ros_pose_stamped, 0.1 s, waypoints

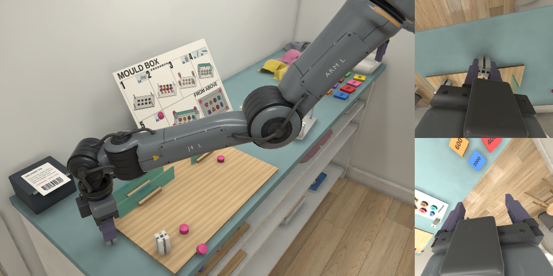R 619 -169 197, 0 0 -100, 0 -100 0, 94. L 123 789 38, 0 0 -100, 94 33 0, 26. Base. Camera -431 673 655, 81 -18 -57, -21 -98 1
right_pose: {position: {x: 0.6188, y: -0.1690, z: 0.1974}, orientation: {x: -1.000, y: 0.000, z: 0.000, w: 0.000}}
right_gripper: {position: 0.0940}
left_pose: {position: {x: 0.1229, y: 0.7893, z: 0.0383}, orientation: {x: 0.577, y: 0.817, z: 0.000, w: 0.001}}
left_gripper: {position: 0.0255}
base: {forward: 0.0000, left: 0.0000, turn_left: 0.000}

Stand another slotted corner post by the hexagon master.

right_pose: {position: {x: 0.6189, y: -0.1690, z: 0.1972}, orientation: {x: -1.000, y: 0.000, z: 0.000, w: 0.000}}
left_pose: {position: {x: 0.1395, y: 0.7604, z: 0.0820}, orientation: {x: 0.581, y: 0.814, z: 0.001, w: 0.000}}
left_gripper: {position: 0.0005}
base: {forward: 0.0000, left: 0.0001, turn_left: -0.001}
